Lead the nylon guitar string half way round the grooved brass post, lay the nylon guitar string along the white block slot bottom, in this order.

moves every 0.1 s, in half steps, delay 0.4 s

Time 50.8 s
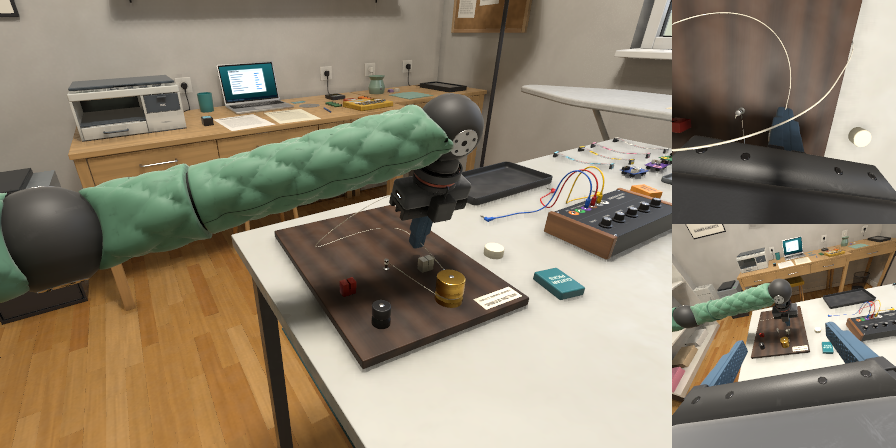C527 R575516311457530585589495546110e587590179 L534587392491596525594500534000e419552341

L494510502512494505500
L494512502514492506500
L492510500514494506500
L491502497510498505500
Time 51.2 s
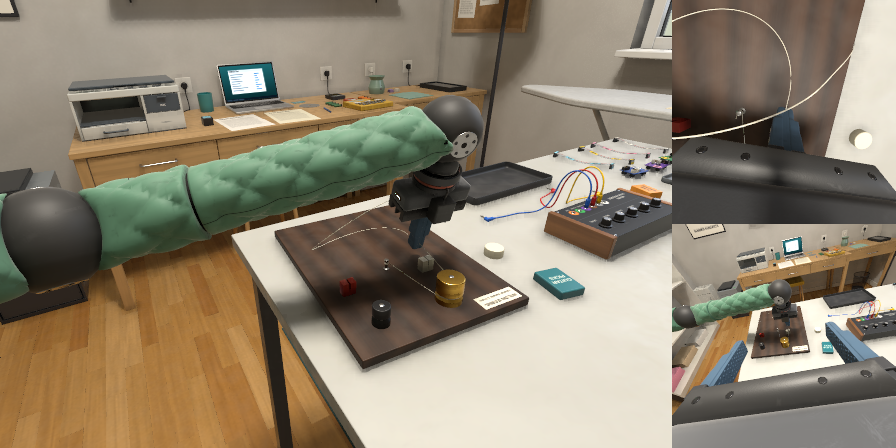C527 R575516311457530585589495546110e587590179 L534588392490596527594500535000e419553341

L486500496509500503500
L486498496507500504500
L488500495507500502500
L493500498505500503500
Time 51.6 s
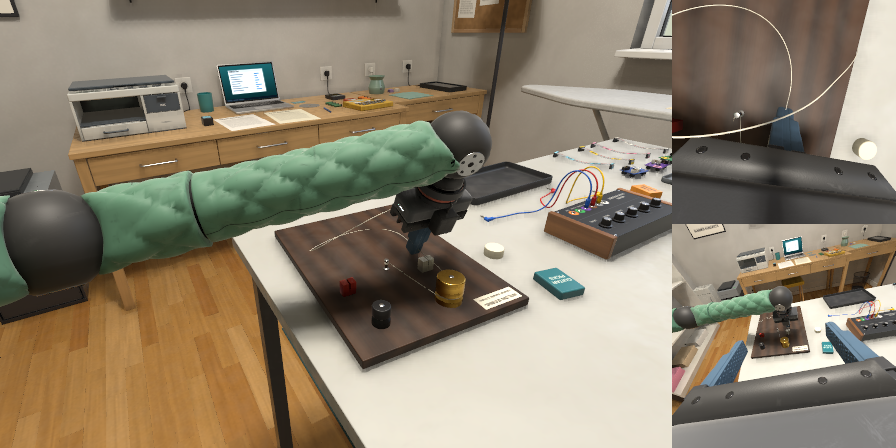C527 R576516311457530585589495546110e587590179 L533590393485593534592500539000e419553341

L498504501
L503504503502500501500
L505504503
L503504503
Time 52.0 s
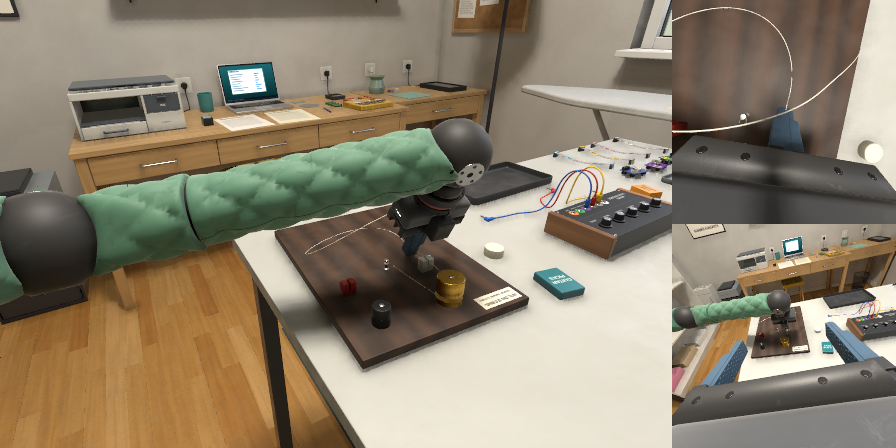C527 R575516311457530585589495546110e587590179 L531591392484591539592500539000e417554341

hold
hold
hold
L496496501
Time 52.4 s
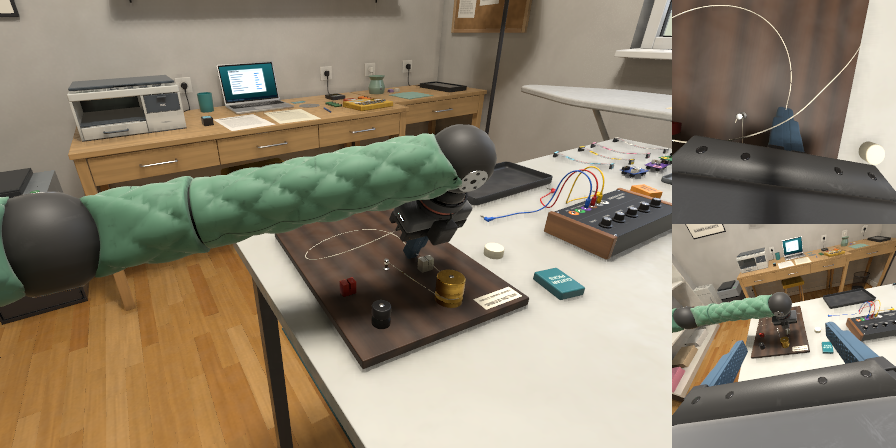C527 R576516311457530585589495546110e587590179 L532592392483590540592500539000e418554341

hold
hold
hold
hold
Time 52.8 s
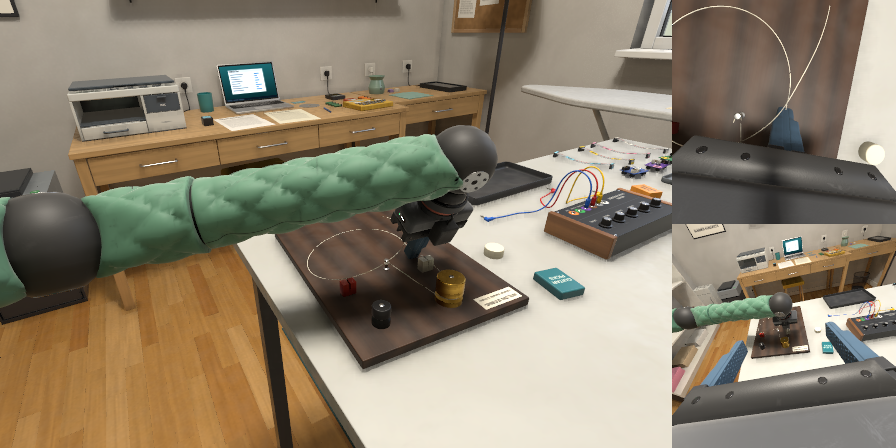C527 R575516311457530585589495546110e587590179 L532592392483590540592500539000e419554341

hold
L494498500
L491498499
L489498499
L489498497
L491498497
L491498499
hold
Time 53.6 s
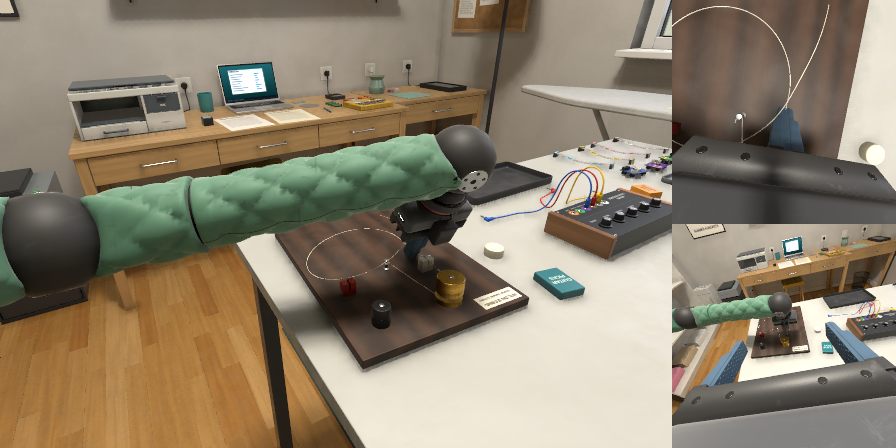C527 R575516311457530585589495546110e587590179 L532592392483590540592500539000e418554341

L498498501
L502498501
L505498503
L506498505
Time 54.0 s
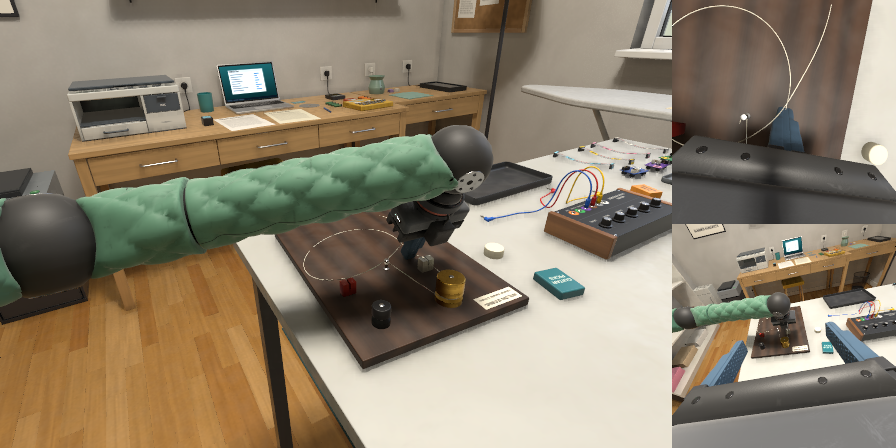C527 R575516311457530585589495546110e587590179 L531592392483590540592500539000e417554341

L506498505
L506498505
L506498505
L506496505
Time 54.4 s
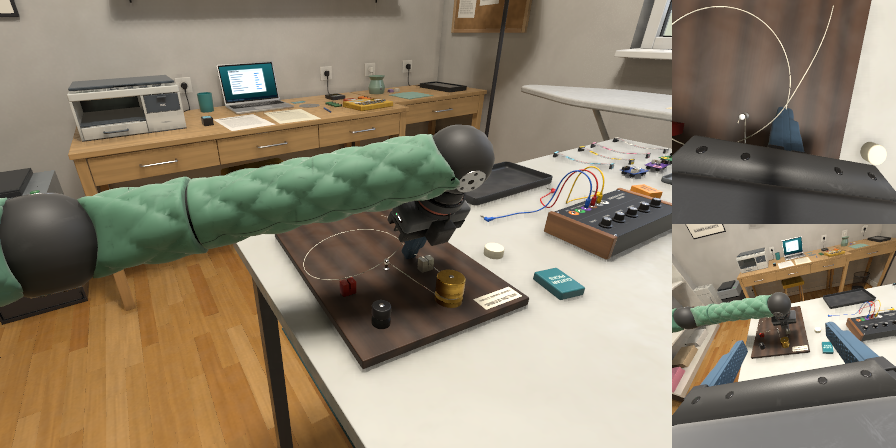C527 R575516311457530585589495546110e587590179 L531592392483590540592500539000e418554341

L505496503
hold
hold
L493496498
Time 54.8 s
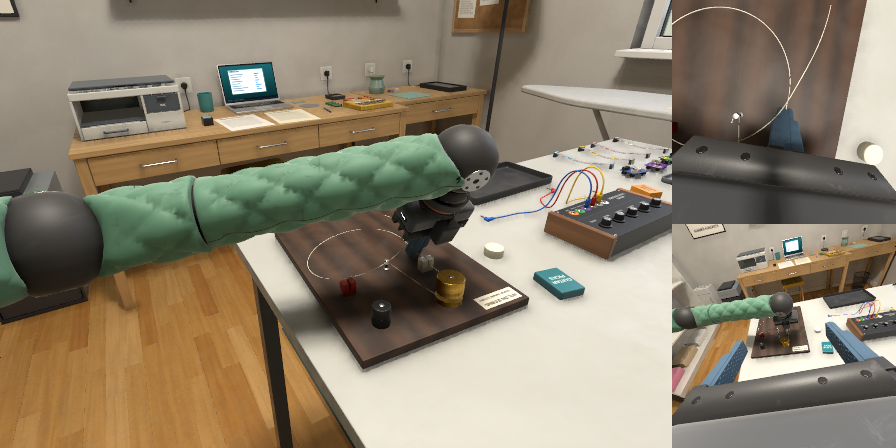C527 R575516311457530585589495546110e587590179 L533592393483590540592500539000e420553340

L491498497
L489498497
L491498497
hold
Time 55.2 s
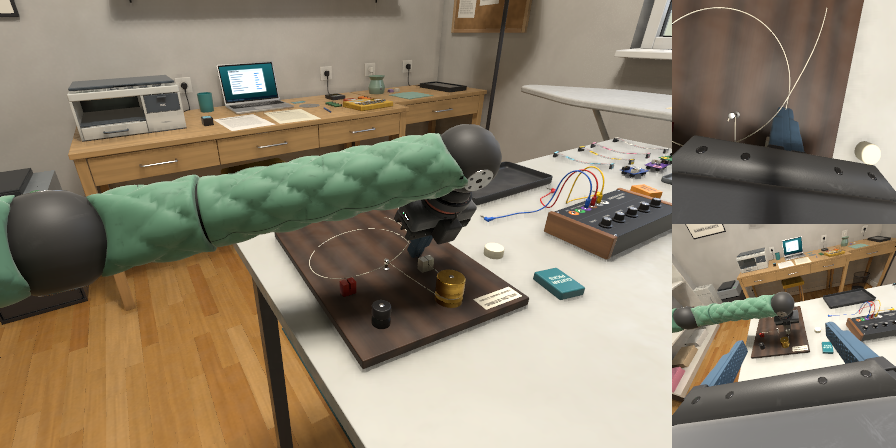C527 R575516311457530585589495546110e587590179 L534592393483590540592500539000e420553340

hold
hold
hold
hold
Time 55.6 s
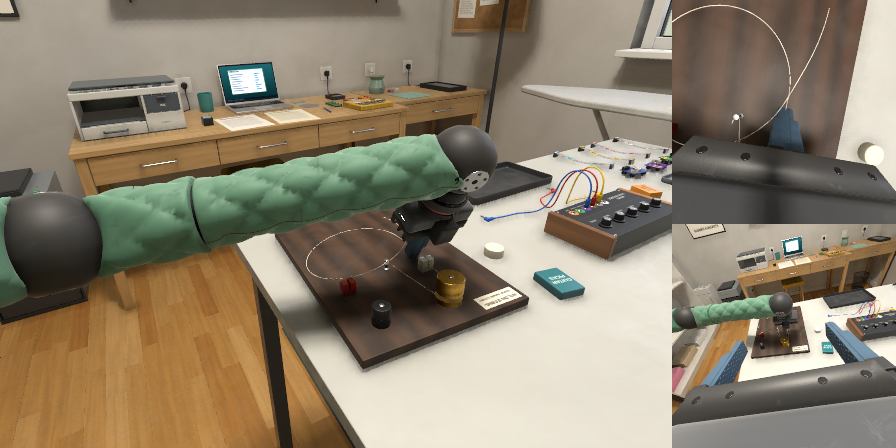C527 R575516311457530585589495546110e587590179 L532592393483590540592500539000e419554341

L496496501
hold
hold
hold
L496498501500500500524
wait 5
L499492496
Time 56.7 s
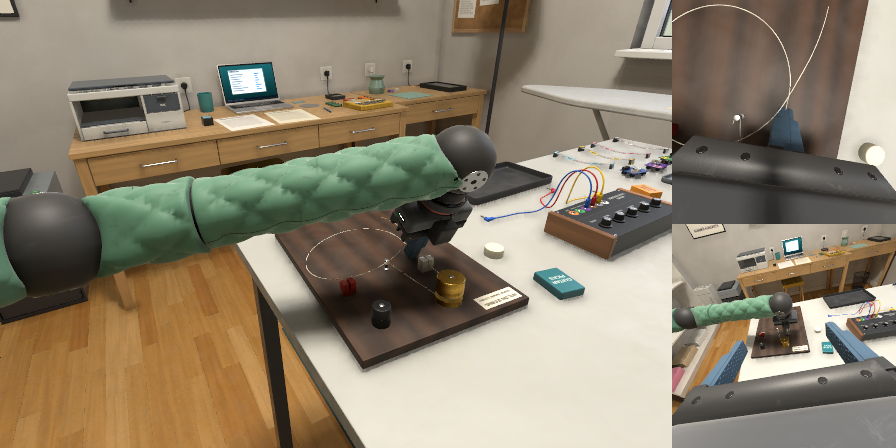C527 R575516311457530585589495546110e587590179 L532592393483590540592500539007e419554341

L500488494
L501478489500500500504
L502468487
L503456482500500500508
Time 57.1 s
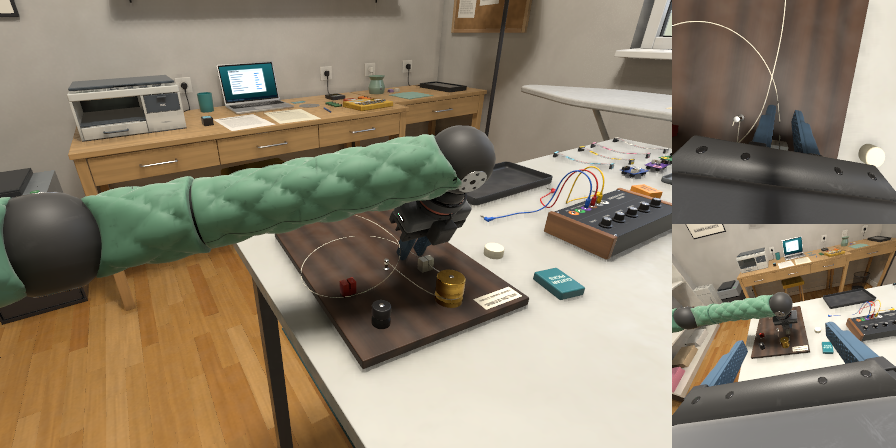C527 R575516311457530585589495546110e587590179 L532592393483590540592500539024e418554341

L504452478500504500500
L499450477502510499508
L491452478502518499500
L483456480501524498511
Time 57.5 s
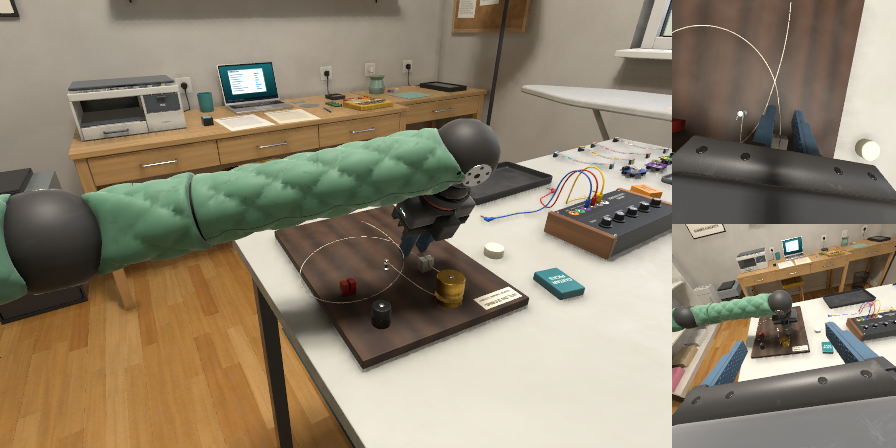C527 R575516311457530585589495546110e587590179 L533589391483590540592500539028e419553341

L479458479504532499500
L475464478504536499509
L476472476504536499500
L474478477504536499507
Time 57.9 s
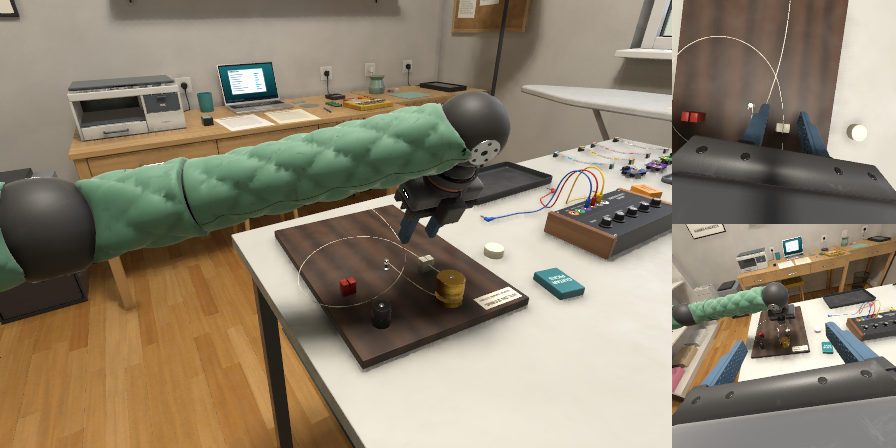C527 R576516311457530585589495546110e587590179 L533580387485589542594500533040e417550343

L474484477504536499500
L472488475504536499507
L472490475504536499500
L472490475504536499507
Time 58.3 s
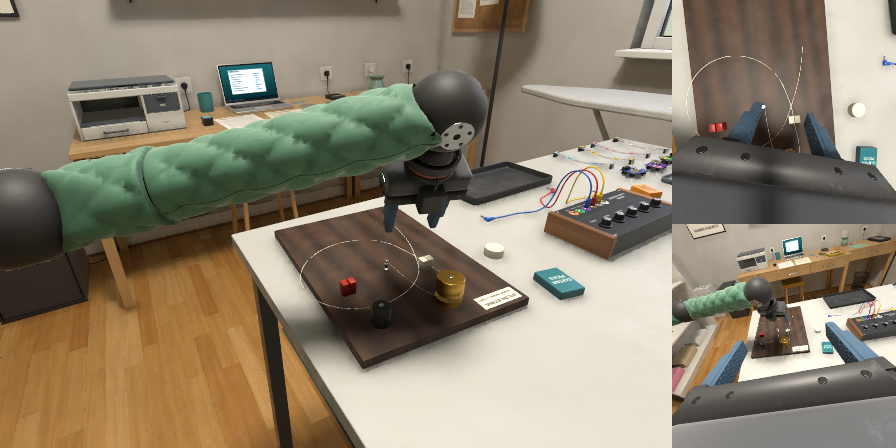C527 R575516311457530585589495546110e587590178 L529573383497588547600498510060e406549347

L473490475504538499500
L473492473503538497507
L473492473503536497500
L471490473504536499507
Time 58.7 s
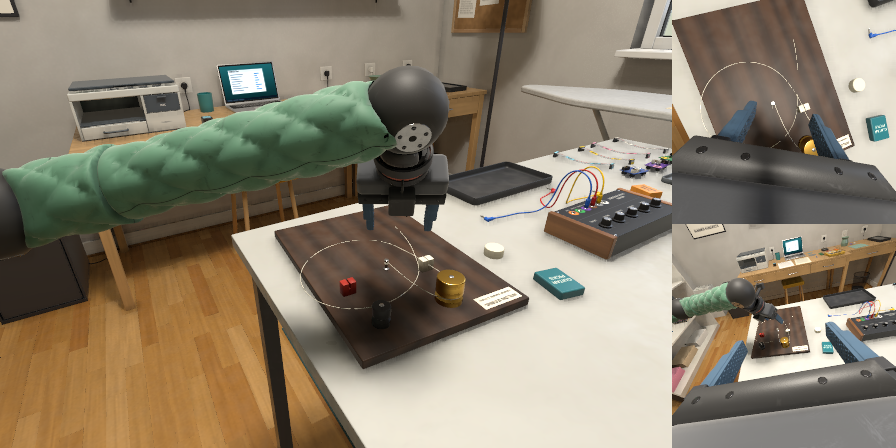C527 R575516311457530585589495546110e587590179 L523571378510587549599498484074e394549350

L471490473504538499500
L471490473504536499507
L471490473504536499500
L473490473504536499506
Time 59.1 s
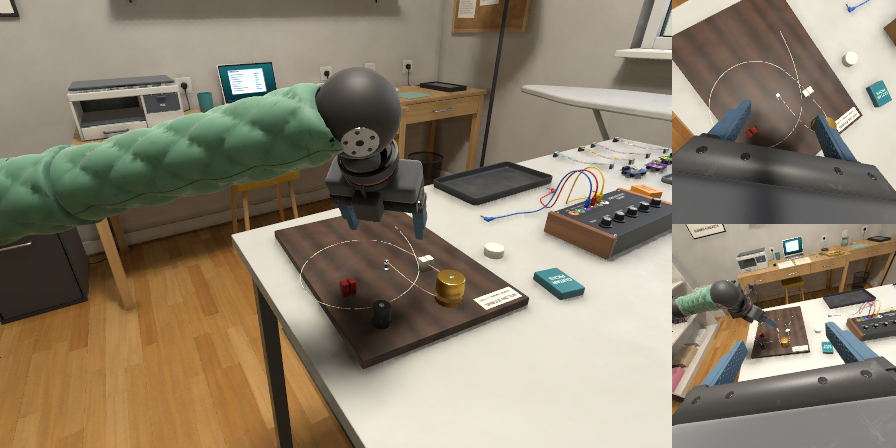C527 R575516311457530585589495546110e587590178 L518569373524585547591497458088e382549351

L473492475504534499500
L479494479504526499500
L485494486501518498500
L491496492499512498500
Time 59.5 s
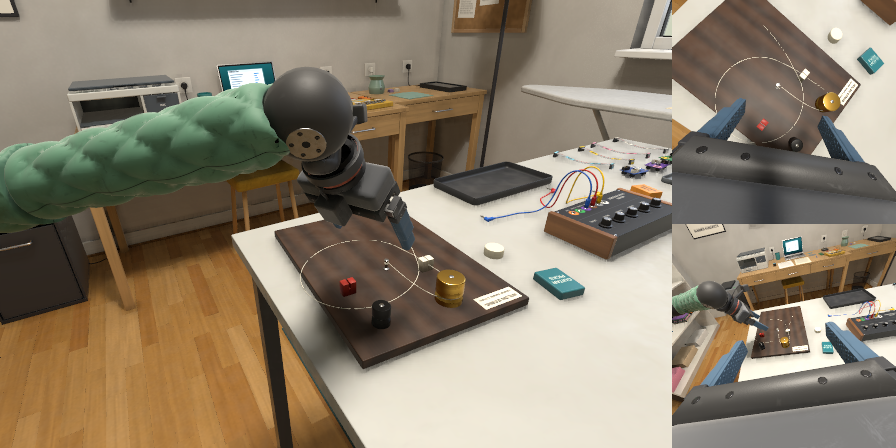C527 R575516311457530585589495546110e587590178 L513568367536583542577499436102e370548352

L493496498500504500500
hold
hold
hold
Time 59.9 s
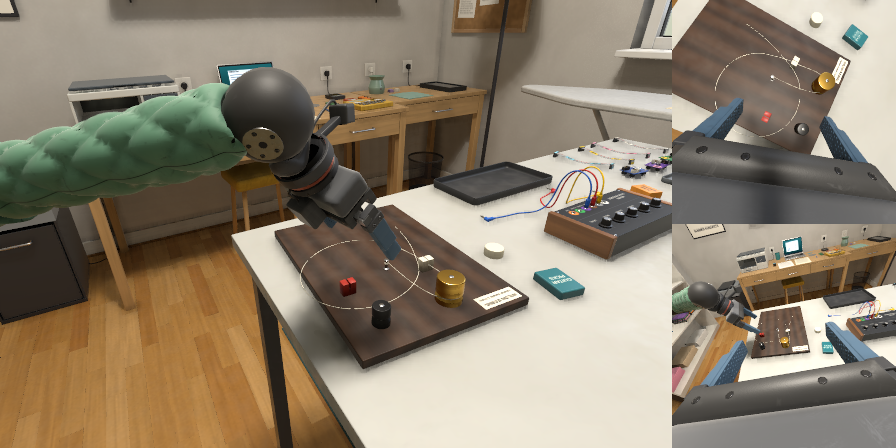C527 R575516311457530585589495546110e587590178 L509567363544582536563500423108e362548352

hold
hold
hold
hold
